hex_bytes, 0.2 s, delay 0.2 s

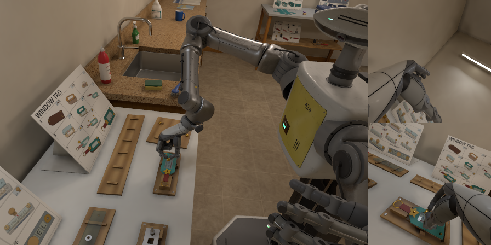R -16 694 701, -1 96 -27, -100 0 7, 0, tips 18 40 123, 19 62 124, 7 48 72, -11 45 64. L 168 274 213, -80 -3 60, 55 37 75, 104, tips 9 10 133, 25 -112 135, 7 -113 135, -11 -113 131. Base. Camera 765, 4 59 80, 100 -6 0

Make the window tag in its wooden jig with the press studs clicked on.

83080B84A7FD7ED816FFF7F38008008007F47FD8007FA7ED80080080080B80C804800800800000800800800800800800800800800800800800800800800
